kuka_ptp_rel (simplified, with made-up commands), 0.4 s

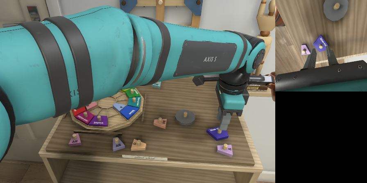R joints 38 8 102 0 70 47, 585 -408 72, 0 0 -100, 100 8 0, 30. Camera 81 -276 541, 78 18 -60, 20 -98 -4

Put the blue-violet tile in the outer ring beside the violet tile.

PTP_REL {A1 0.00, A2 0.63, A3 1.72, A4 0.00, A5 -2.35, A6 -0.01}
